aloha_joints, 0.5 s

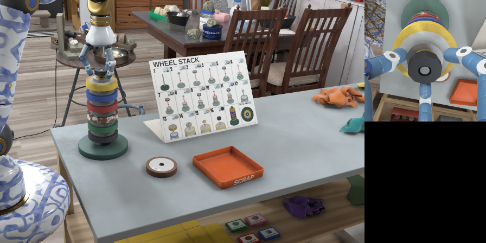R joints -43 14 22 87 -5 80 54, 274 384 281, 0 1 -100, 98 20 0, 54, tips 0 -35 147, 31 18 147, -30 18 146. Torso joints 533. Base. Camera 477 -881 732, 4 90 -44, 100 -2 6
[-0.743, 0.248, 0.391, 1.512, -0.089, 1.397, 0.938, 0.38, 0.000, -0.035, 0.147, 0.031, 0.018, 0.147, -0.030, 0.018, 0.146, 0.533, 0.000, 0.000, 0.000]

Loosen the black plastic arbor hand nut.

[-0.855, 0.239, 0.253, 1.514, -0.056, 1.393, 2.018, 0.29, 0.000, -0.029, 0.147, 0.023, 0.013, 0.147, -0.023, 0.013, 0.146, 0.533, 0.000, 0.000, 0.000]
